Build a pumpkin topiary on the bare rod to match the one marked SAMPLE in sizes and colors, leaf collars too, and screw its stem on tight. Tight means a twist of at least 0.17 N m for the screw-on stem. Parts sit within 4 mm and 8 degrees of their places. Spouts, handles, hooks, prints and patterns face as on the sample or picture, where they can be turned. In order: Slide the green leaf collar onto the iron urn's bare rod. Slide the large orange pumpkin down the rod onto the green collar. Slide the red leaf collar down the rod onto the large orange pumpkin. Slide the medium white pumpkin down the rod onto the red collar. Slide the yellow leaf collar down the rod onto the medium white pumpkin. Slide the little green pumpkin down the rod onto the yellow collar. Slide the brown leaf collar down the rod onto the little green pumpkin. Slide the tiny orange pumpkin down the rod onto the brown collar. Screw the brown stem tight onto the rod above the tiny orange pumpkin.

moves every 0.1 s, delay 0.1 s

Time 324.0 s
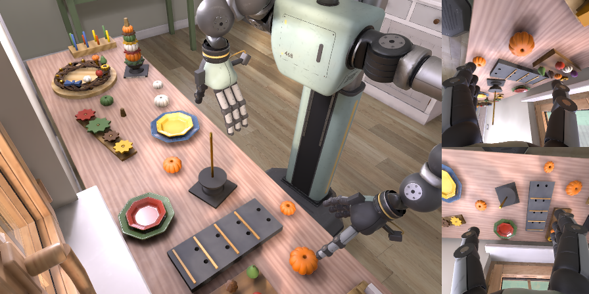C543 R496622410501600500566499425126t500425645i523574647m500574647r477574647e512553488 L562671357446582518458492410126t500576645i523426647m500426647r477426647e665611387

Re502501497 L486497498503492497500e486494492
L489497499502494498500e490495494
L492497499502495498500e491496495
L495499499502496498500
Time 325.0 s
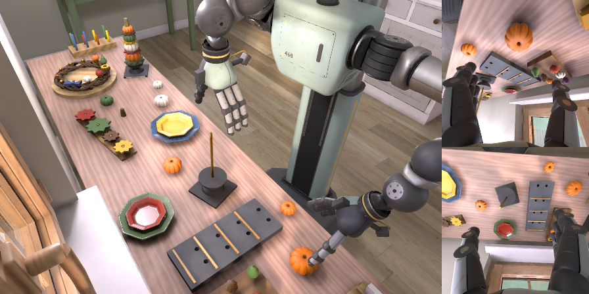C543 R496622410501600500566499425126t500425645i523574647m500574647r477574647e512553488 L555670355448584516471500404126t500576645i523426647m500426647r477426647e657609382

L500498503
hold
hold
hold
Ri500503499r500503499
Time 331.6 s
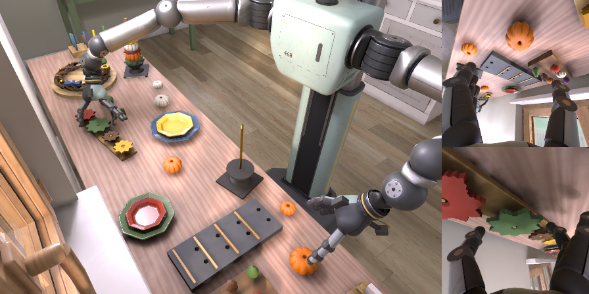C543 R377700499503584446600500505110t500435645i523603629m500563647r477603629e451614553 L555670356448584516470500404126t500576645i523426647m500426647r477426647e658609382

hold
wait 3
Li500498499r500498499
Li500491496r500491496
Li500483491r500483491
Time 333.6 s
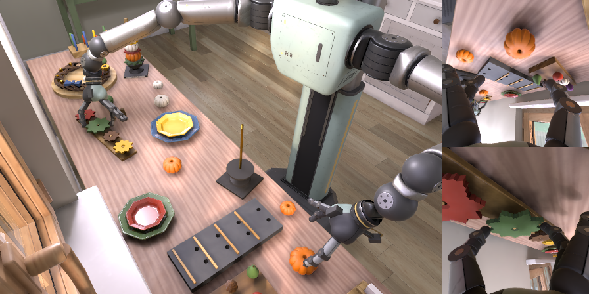C543 R377700499503584446600500505087t500446645i523603629m500551647r477603629e451614552 L554680356448584516470500404106t500563646i523400631m500439647r477400631e657610382

Rt500499500m500499500 L499520501t500494500m500504500
Ri500498501m500494500r500498501 L499513501t500498500m500501500
Rt500502501i500494505m500488500r500494505 L500508501t500501500i500499499m500508500r500499499
R501495501t500506500i500494505m500486499r500494505 Lt500503499i500498498m500501500r500498498
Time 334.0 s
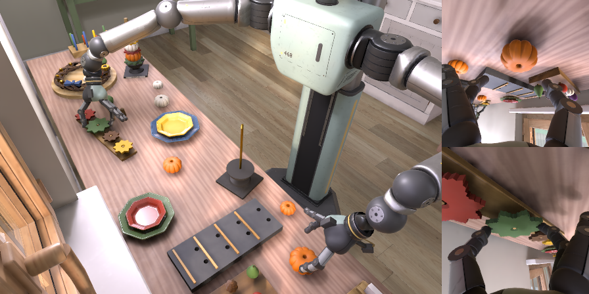C543 R377700499503584446600500505084t500446645i523602630m500548647r477602630e451614552 L553690356448584516470500404094t500557646i523400631m500445647r477400631e655612381

R501489501i500494505m500489499r500494505 Lt500499499m500501500
R505479498t500512500i500494505m500485499r500494505 Lm500500499
R514471495i500493505r500493505 L501500501t500495500i500498498m500506500r500498498
R525468491t500512500i500493504r500493504 Lt500498500i500497497m500499500r500497497
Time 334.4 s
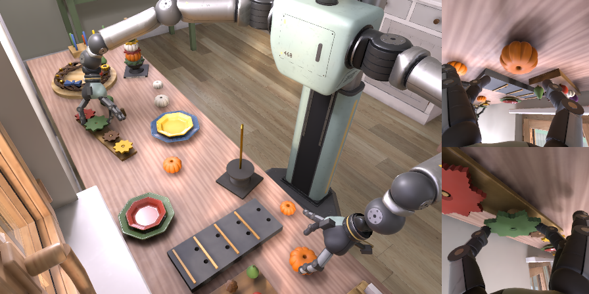C543 R377696498503584446600500505081t500446645i523595635m500545647r477595635e452611554 L552691356448584516470500404092t500558645i523400632m500448647r477400632e655612381

R537471485i500493504r500493504 Lt500497500i500496496m500498500r500496496
R544473481500499500500t500511500i500493504r500493504 Li500496496r500496496
R546473480t500510500i500493504r500493504
R545474479i500493504m500484499r500493504e507490521
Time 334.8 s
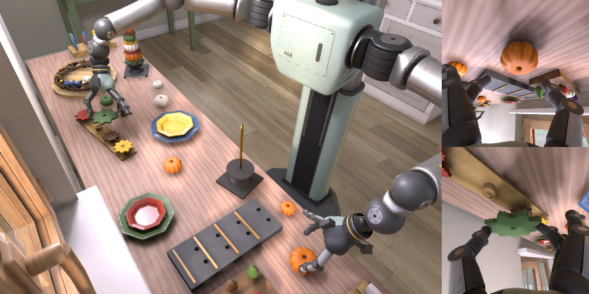C543 R391684492502584446600500505080t500447645i523587640m500545647r477587640e455603570 L553691356448584516470500404089t500555645i523401632m500448647r477401632e655613381

R545475479i500493503r500493503e507489517
R546475480e506492513
R546475480500499500500
R545474480
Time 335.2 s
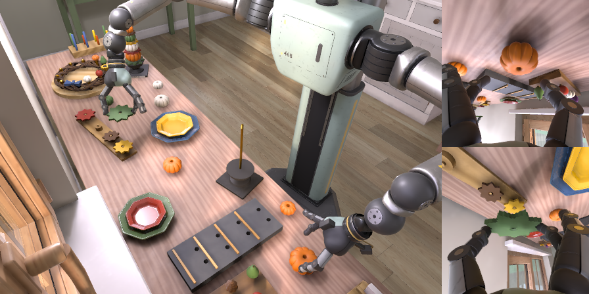C543 R410673483503584446600500505080t500447645i523579645m500545647r477579645e458599579 L553691356448584516470500404089t500554645i523401632m500448646r477401632e655613381

R545475480
R545475480500500500500
R545475479
R545475479e499487491
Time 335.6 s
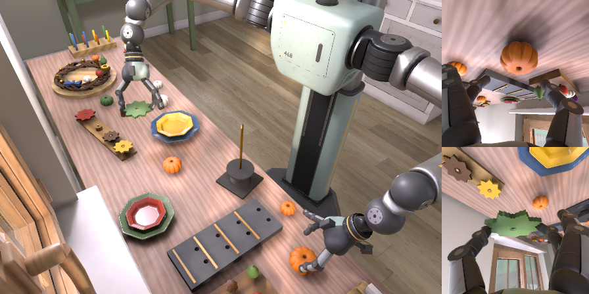C543 R429662473502584446600500505080t500447645i523578645m500545647r477578645e459596581 L553691356448584516470500404089t500554645i523401632m500448646r477401632e655613381

R545475480e499484489
R545475480
R545475480
R545476479
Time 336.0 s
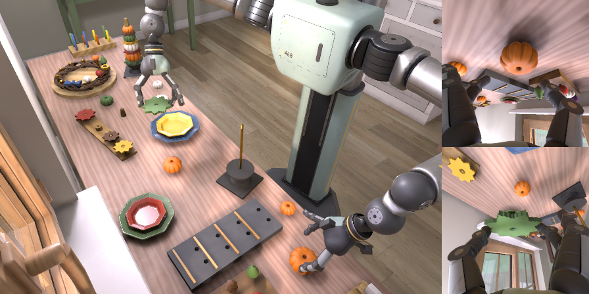C543 R449651464503584446600500505080t500447645i523578645m500545647r477578645e459591577 L553691356448584516470500404089t500554645i523401632m500448646r477401632e655613381

R546479479
R547482479500500500500e500479473
R547484478e501477470
R548487478
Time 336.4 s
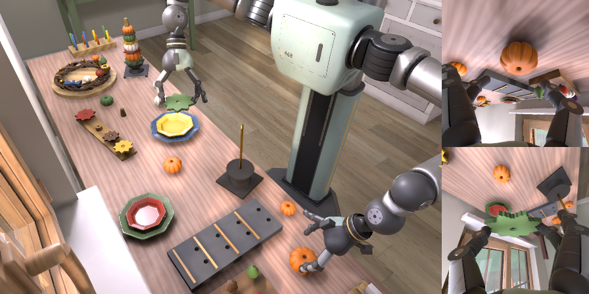C543 R469642454503584446600500505080t500447645i523578645m500545647r477578645e458583567 L553691356448584516470500404089t500554645i523401632m500448646r477401632e655613381

R549491478
R549495478499500500500 L500499501
R549498477e507482457
R547501479e510483457
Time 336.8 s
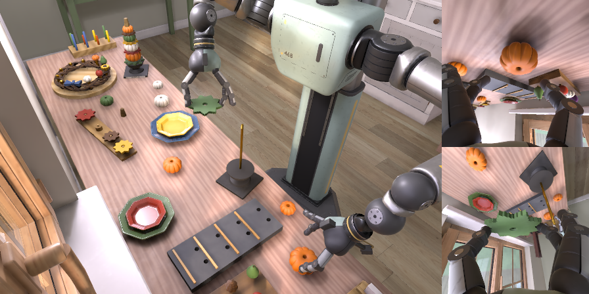C543 R490638443503584446600500505080t500447645i523578645m500545647r477578645e460574551 L553691356448584516470500404089t500554645i523401632m500448646r477401632e655613381

R543503481e511487458
R534504485e509492465
R525503490e508495473
R516502494e505497483 L500499502500500499500
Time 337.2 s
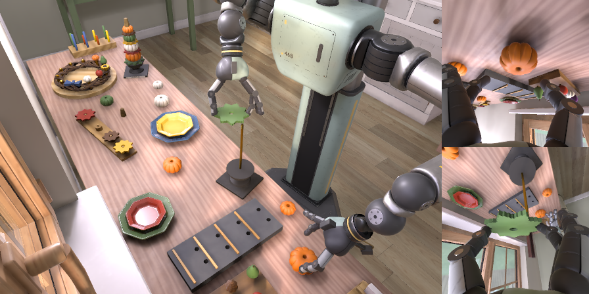C543 R509640434503584446600500505080t500447645i523578645m500545647r477578645e464568533 L553691356448584516470500404089t500554645i523401632m500448646r477401632e655613381

R509501497499499500500
R504500500 L500498501
hold
hold
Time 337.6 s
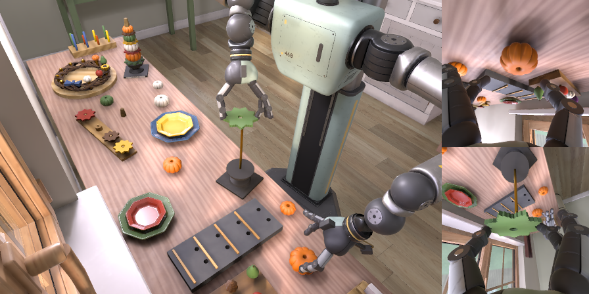C543 R513641432503584446600500505080t500447645i523578645m500545647r477578645e466567529 L553691356448584516471500404089t500554645i523401632m500448646r477401632e654613380

R500499501
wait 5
R500499502
R499499503
hold
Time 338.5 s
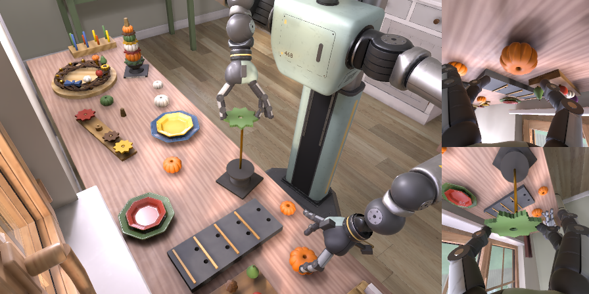C543 R513641432503584445600500505080t500447645i523578645m500545647r477578645e466567529 L553691356448584516470500404089t500554645i523401632m500448646r477401632e654613380

hold
hold
R503504501 L502504499
R505509500 L504510498
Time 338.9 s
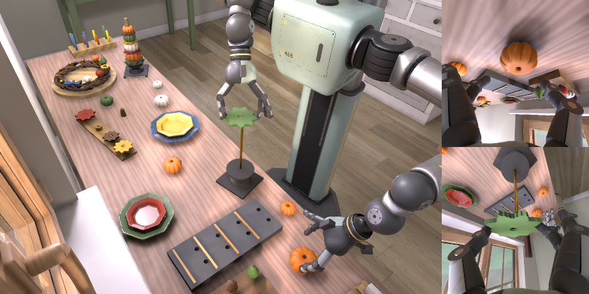C543 R513641432503584445600500505080t500447645i523578645m500545647r477578645e466567529 L553691356448584516470500404089t500554645i523401632m500448646r477401632e654613380

R504511500 L503516498
R503510500 L502518499
R502509501 L501516501
R501509502 L500513502
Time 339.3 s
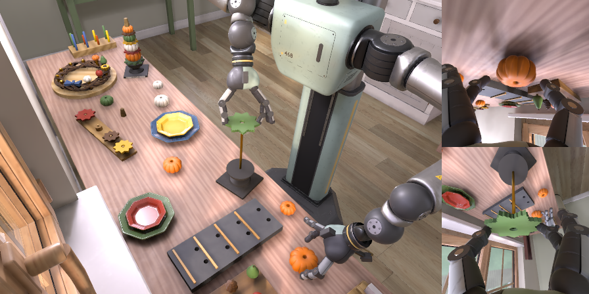C543 R515646432503584446600500505080t500447645i523578645m500545647r477578645e465569526 L554699355449584516470501404089t500554645i523401632m500448646r477401632e654614380

R500514502 L500509501e495499497
R500521502 L500505501
R500529502
R500534502e495519489
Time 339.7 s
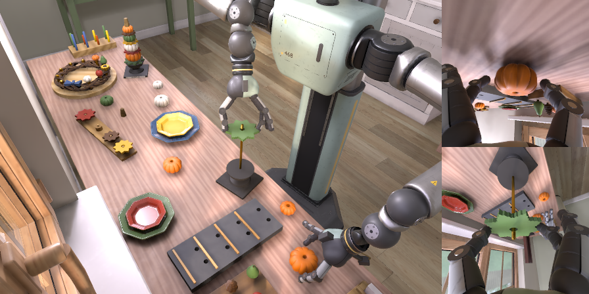C543 R515653432503584445600500505080t500447645i523578645m500545647r477578645e464572524 L554703355448584516470500404089t500554645i523401632m500448646r477401632e652614380

R500537502e496519488
R500536502e495523488
R500537502e494526489
R500537501
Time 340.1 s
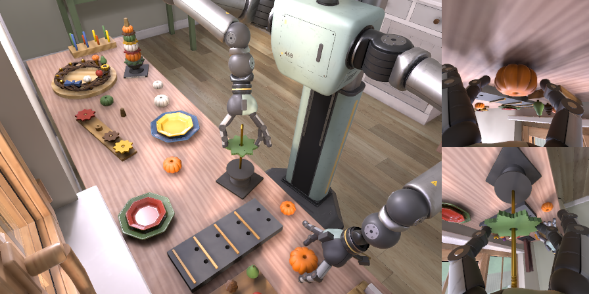C543 R515670432503584446600500505080t500447645i523578645m500545647r477578645e462581519 L554703355448584516470500404089t500554645i523401632m500448646r477401632e653614380

R500536501
R501535502 L500499501
R501528502
R500521501
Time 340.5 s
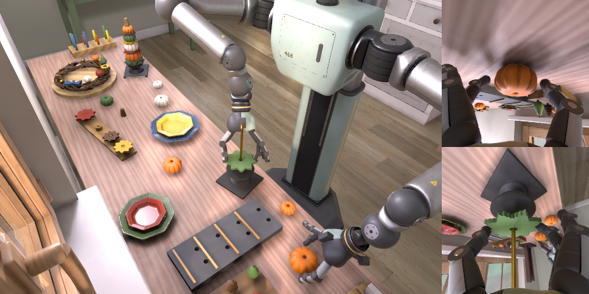C543 R515686432503584446600500505080t500447645i523578645m500545647r477578645e460593515 L554703355448584516471500404089t500554645i523401632m500448646r477401632e653614380

R500513501
R500507502e500502499
Re501500498
hold
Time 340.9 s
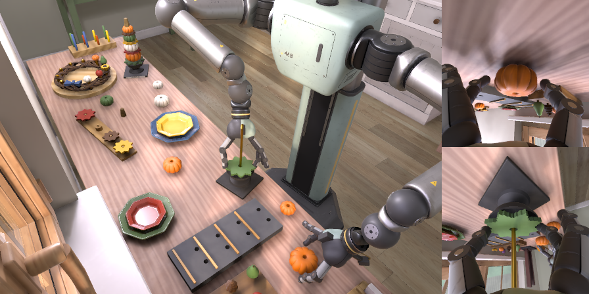C543 R515691432502584445600500505080t500447645i523578645m500545647r477578645e459598514 L554703355448584516470500404089t500554645i523401632m500448646r477401632e653614380

R500499501
hold
Rt500508500m500489499 Lt500498500i500496497m500502500r500496497
Rt500503500m500496500 Lt500494500m500506500
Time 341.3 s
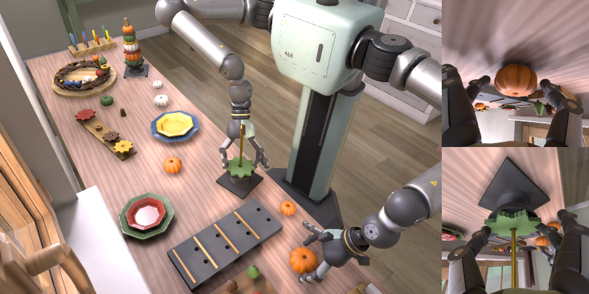C543 R515691432502584445600500505080t500447645i523578645m500545647r477578645e459598513 L554703355448584516470500404088t500554645i523401632m500448646r477401632e653614380

R500498501t500499500m500501500 Lt500491500m500509500
Lt500489500m500511500
R500498502t500499500 Lm500505500
R500498502t500499500m500501500 Lt500494500m500505500
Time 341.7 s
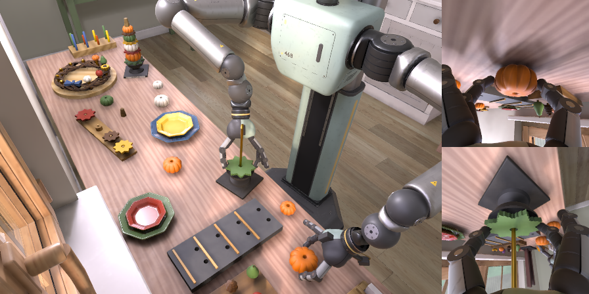C543 R515691432502584445600500505084t500445645i523578645m500547647r477578645e459598514 L554703355448584516470500404071t500546645i523398629m500457646r477398629e653614380

R500497502t500497500i500502499m500503500r500502499 Lt500504500i500501500r500501500
R500495508t500494500i500509496m500509500r500509496 Lt500501500i500503503m500511499r500503503
R499494515t500492500i500513493m500511500r500513493 Lt500497500i500506505m500516499r500506505
R496491525500501500500t500492500i500517490m500511500r500517490 Lt500494500i500506505m500512499r500506505
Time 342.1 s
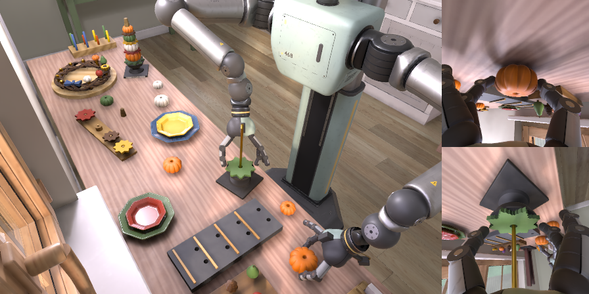C543 R515689434502584445600500505092t500442645i523582643m500552647r477582643e459597515 L554703355448584516470500404070t500547645i523399630m500460646r477399630e653614380

R489489533500503500500t500495500i500515490r500515490 L500498501t500489499i500506505m500513498r500506505
R477491536500508500500t500498500i500512491r500512491e490492538 L500492501i500506505r500506505
R466495534500513500500i500507494r500507494e491493541 L500484502i500507505r500507505
R457499530500516500500t500501500e492499543 L499474503m500514499
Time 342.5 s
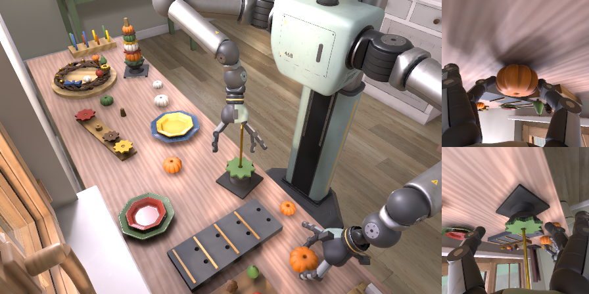C543 R507686447498584445600500496107t500436645i523599632m500560647r477599632e455594527 L554701355448584516471500404068t500546645i523406636m500460646r477406636e653614380

R453501525500517500500i500502498r500502498e494503541 L498467506
R452502523500518500500e496504539 L495463510i500505503m500515498r500505503
R452501523500518500500e499503535 L492462516t500491500i500506503r500506503
R451501523500518500500i500501500r500501500e500504535 L487462524
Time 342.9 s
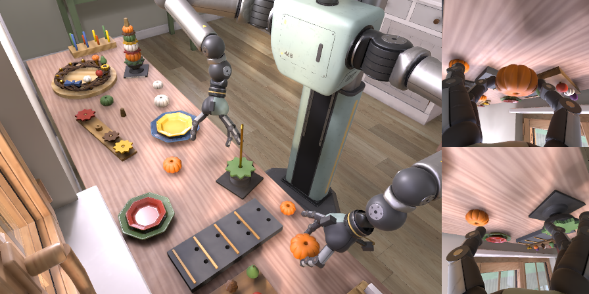C543 R487686458484584448596500471106t500437645i523602629m500561647r477602629e453595545 L553687358448584516471500404068t500546645i523412641m500460647r477412641e655612381

R451501522500519500500e501504531 L484463531i500505502r500505502
R451502523500519500500e502505527 L481465536i500505502r500505502
R452502523500518501500e503504525 L480468539i500505502m500514498r500505502
R452501522500518501500e503504521 L479468540
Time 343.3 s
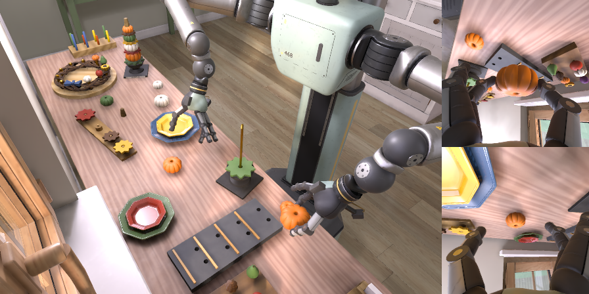C543 R465687468471584454584499446106t500437645i523603629m500561647r477603629e453596560 L545672371448584516471500404068t500546645i523419644m500460647r477419644e655609381

R452500522500519500500e503504517 L479467539
R451501522500519500500e503502514 L479467539
R452501521500518500500 L480469539
R452501521500518501500 L480470540
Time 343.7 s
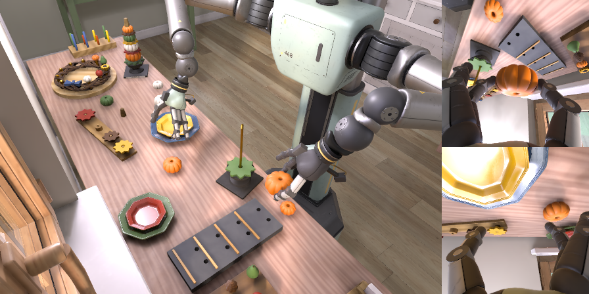C543 R444688477459584464566500425106t500437645i523603629m500561647r477603629e455598569 L536658388449584515471500404068t500546645i523422645m500460647r477422645e649604378

R452501522500518501500 L479470541
R452501522500518500500e501500503 L479471542
R452500522500518500500 L479473542e466479495
R452500521500519501500 L478475543e462476497
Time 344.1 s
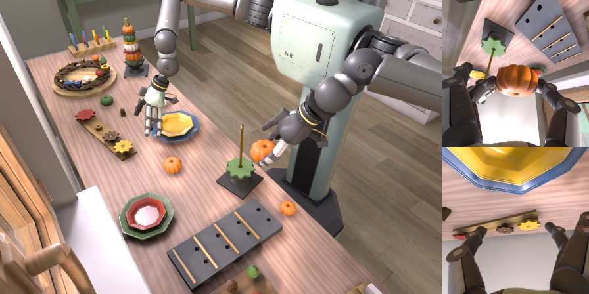C543 R422689487451584476543500410106t500437645i523603629m500561647r477603629e456599573 L527646406448584515471500404068t500546645i523422645m500460647r477422645e637598375

R452501521500519501500 L478478543e460478498
R451501521500518500500 L480483540e462481500
R452501521500518500500 L483487535e466484502
R453500520500518501500 L487491527e473487503
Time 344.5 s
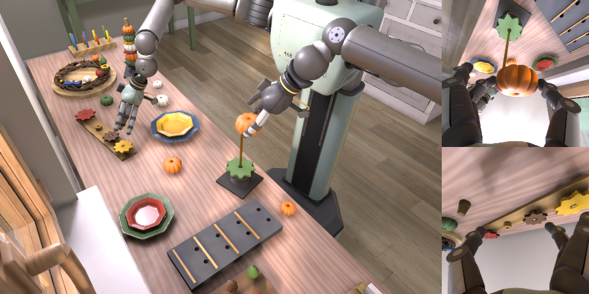C543 R400690497447584491517500401106t500437645i523603629m500561647r477603629e455599570 L518638423449584515471500404068t500546645i523422645m500460647r477422645e620588375

R452500520500518501500 L491494519
R452500521500518500500 L495497511
R453500520500518500500 L498498506
R456500519500517501500
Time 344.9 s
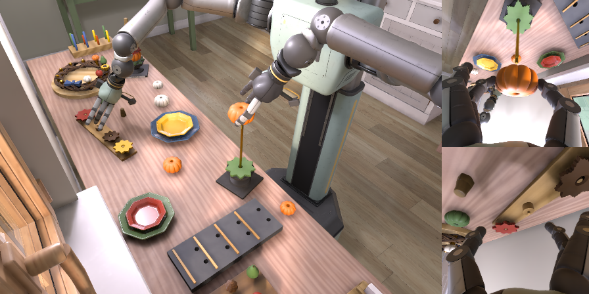C543 R379691506446584505490500401106t500437645i523603629m500561647r477603629e453600563 L514636431449584516471500404068t500546645i523422645m500460647r477422645e611583376

R460500517500516501500
R469499514500512501500 L502499501
R478499510500509501500
R486499507500506500500
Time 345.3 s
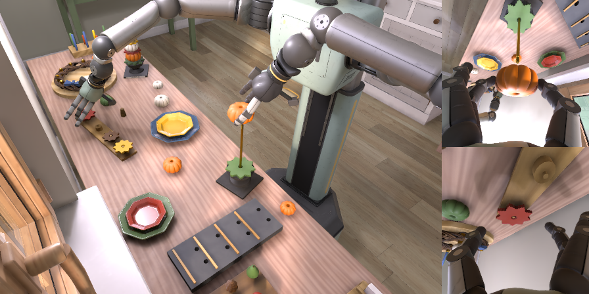C543 R363691513448584516469500405106t500437645i523603629m500561647r477603629e452604550 L514636431448584516471500404068t500546645i523422645m500460647r477422645e610583376

R493499504500503500500
R497498502
hold
hold
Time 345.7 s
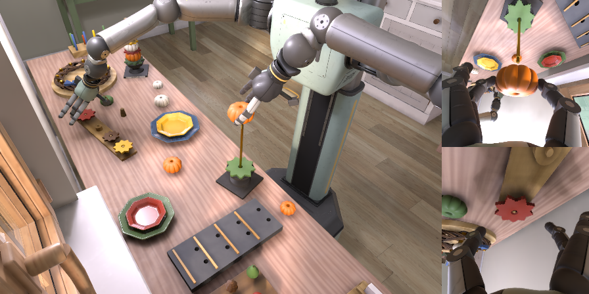C543 R359691515449584518465500406106t500437645i523603629m500561647r477603629e451606545 L514636431448584516471500404068t500546645i523422645m500460647r477422645e610583376

hold
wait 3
R503498500 L503499499
R503498499 L503499498
L502499499
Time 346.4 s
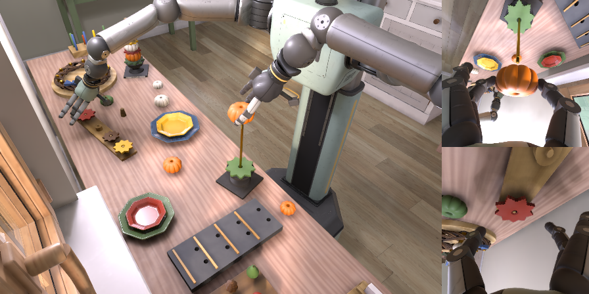C543 R359691515449584518466500406106t500437645i523603629m500561647r477603629e451606545 L514636431448584516471500404068t500546645i523422645m500460647r477422645e610583376

hold
hold
R501503501t500503500m500498500 L503504500
R501508501t500505500m500496500 L504509500
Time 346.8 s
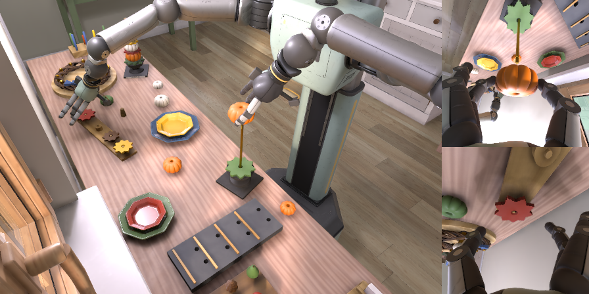C543 R359691514449584518466500406106t500437645i523603629m500561647r477603629e451606545 L514636431448584516471500404068t500546645i523422645m500460647r477422645e611583376

R502513500e499507490 L504511499
R501515499t500504500m500496500 L503510499
R501513499m500497500 L503508500
R502510500t500502500 L502509501
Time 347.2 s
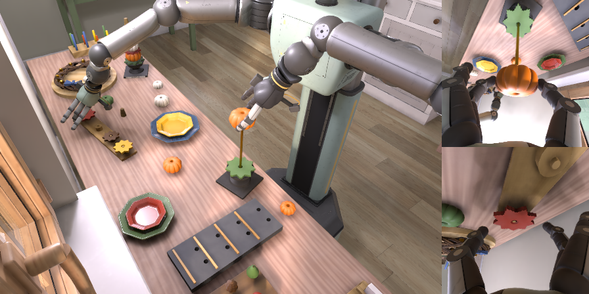C543 R359698514449584519466500406097t500442645i523603629m500556647r477603629e451608543 L515641430448584516471500404068t500546645i523422645m500460647r477422645e611586375

R502506501t500499500m500498500 L502514501
R501503500t500504501i500498502m500492501r500498502 L502520501
R501501500t500502500i500499500m500499500r500499500 L502527500
Rt500503500m500496500 L502533500
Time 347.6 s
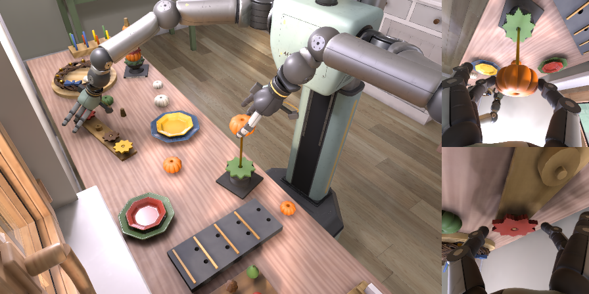C543 R359701514449584518466500406091t500443645i523602630m500552647r477602630e451611542 L515648431448584516471500404068t500546645i523422645m500460647r477422645e611590374

Rt500500499i500501499m500503499r500501499 L502536500e498519496
Ri500504496r500504496 L502536501e498519496
Ri500504496r500504496 L502536501e497520497
Ri500504496r500504496 L502536500
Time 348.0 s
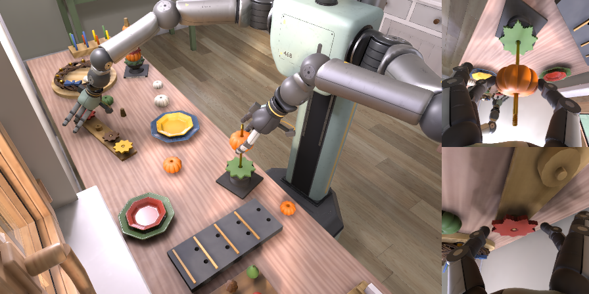C543 R359701514449584518466500406091t500444645i523600632m500553647r477600632e451611542 L515664431448584516470500404068t500546645i523422645m500460647r477422645e610598373

Ri500502498r500502498 L502535500
L502533500
L502527500
L502520500
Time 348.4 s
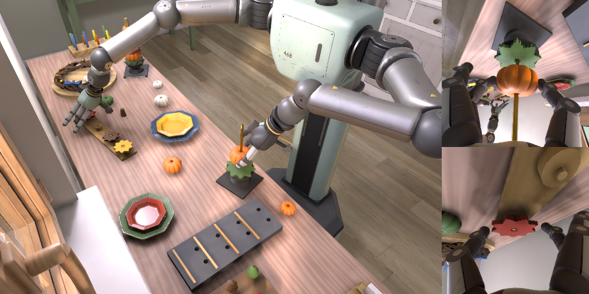C543 R359701514449584518466500406092t500444644i523599632m500554646r477599632e451611542 L515679431449584516470500404068t500547645i523422645m500460647r477422645e609607372

L501512500
L502507500
Ri500503498r500503498
hold
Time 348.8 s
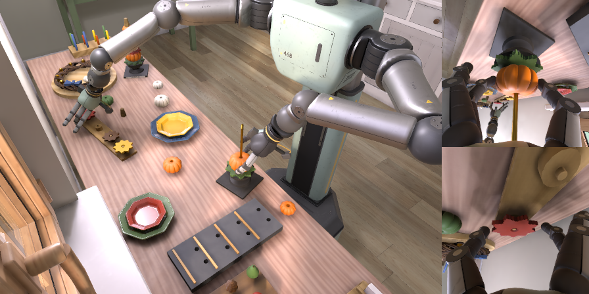C543 R359701514449584518466500406092t500444644i523599633m500554646r477599633e451611542 L515685430448584516470500404068t500547645i523422645m500460647r477422645e609612372

Ri500504496r500504496
hold
Rt500502500i500502498m500498500r500502498 Lt500493500m500511499
Rt500506500m500494500 Lt500498500m500504500
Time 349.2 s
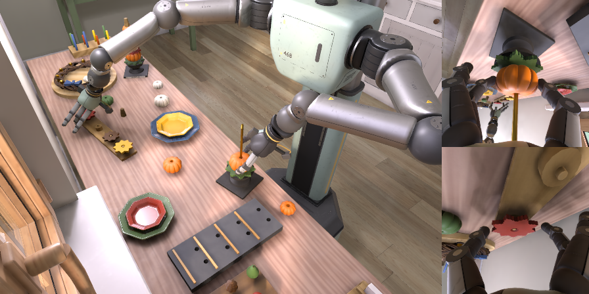C543 R359701514449584518466500406092t500444644i523602629m500554646r477602629e451611542 L515685430448584516470500404068t500547645i523422645m500460647r477422645e609612372

Rt500509500m500491500 L501498500t500501500m500499500
Rt500511500m500489500
Rt500509500m500489500 L501498500t500501500m500499500
Rt500507500m500495500 Lm500499500
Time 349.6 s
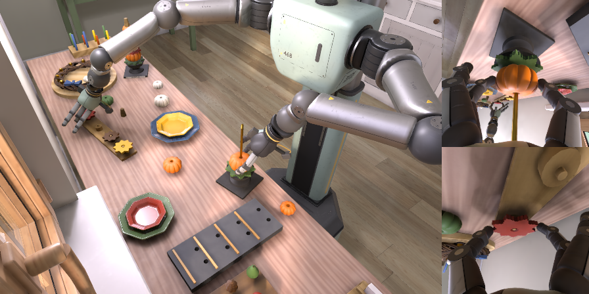C543 R359701514449584518466500406074t500453644i523603629m500544646r477603629e451611542 L515684430449584516470500404072t500548645i523422645m500459647r477422645e609612372

Rt500506500m500495500 L502497500t500501500
Rt500496501i500499501r500499501 L507495499
Rt500499500i500496503m500491499r500496503 L515493496
Rt500503500i500494505m500486498r500494505 L525491492
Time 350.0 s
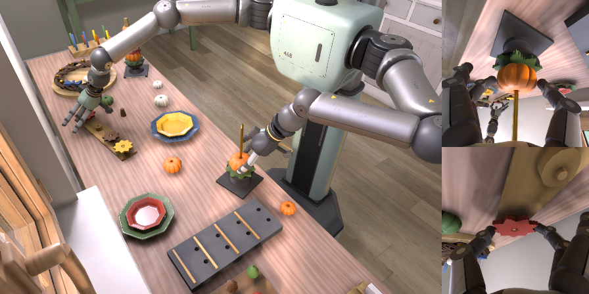C543 R359701514449584518466500406069t500454645i523603629m500541646r477603629e451611542 L517683430448584516470500404073t500549645i523422645m500458647r477422645e610611372

R502497500t500506500i500494505m500488499r500494505 L533491487500501500500t500504500i500491496m500497500r500491496e541493501
R502491500t500511500i500494505m500487499r500494505 L537499478500503498500t500506500i500484491m500494500r500484491
R503484500i500494505r500494505 L538509470499505496500t500507500i500484490m500492500r500484490
R509476497500499500500t500511499i500493505r500493505 L535517465498506495500i500487491r500487491
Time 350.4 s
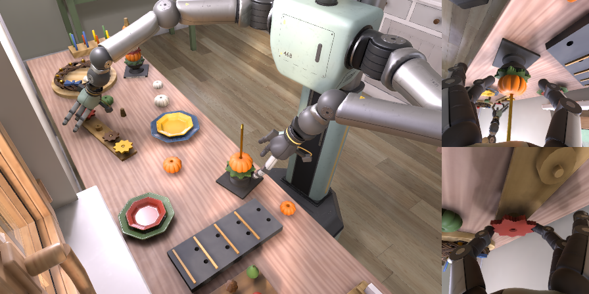C543 R360699514449584518466500406066t500453645i523596635m500538646r477596635e451610543 L531682422451585517468500405080t500552645i523411640m500454647r477411640e627609372

R518471492500497500500i500493504m500486498r500493504 L532521463498507495500i500490493r500490493
R530473485500495500500i500493504r500493504 L528521465498507495500t500501500i500493495r500493495
R540477480500493500500t500509500i500493504r500493504 L525517470498506496500t500498500i500496496r500496496
R545479478501492500500i500493504r500493504 L519513477498504497500i500498498
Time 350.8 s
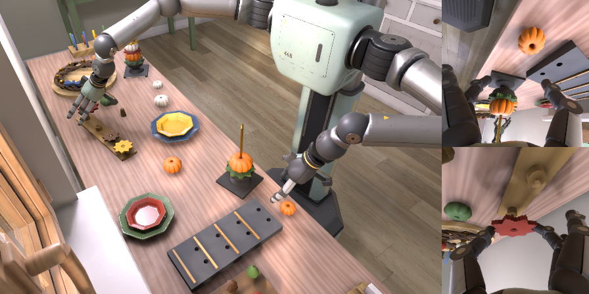C543 R369688509448584515471500404066t500455645i523587640m500538647r477587640e452603550 L544691407459589519458500409088t500556645i523399630m500450647r477399630e644612376

R546480478501492500500i500493504r500493504 L514509484499503497500t500497500i500498498r500498498
R546481477500493500500i500494503r500494503 L508505490i500497498r500498498
R546482477500493500500 L504503495i500496496
R546481478500492500500e503482497 L502501498499500500500i500498498
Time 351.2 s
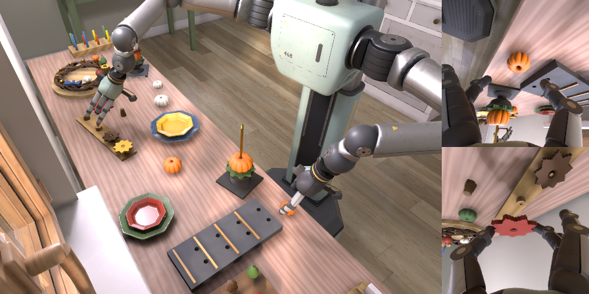C543 R389680498446584510482500402066t500454645i523580644m500538647r477580644e453597557 L549694400462590520455501411086t500554645i523399631m500450647r477401632e648613378

R546480477500492500500e504476492
R546480477500492500500e506471487 Lr500497498
R546482477500493499500e507470484
R545482478500493499500e509470482 Lr500496496
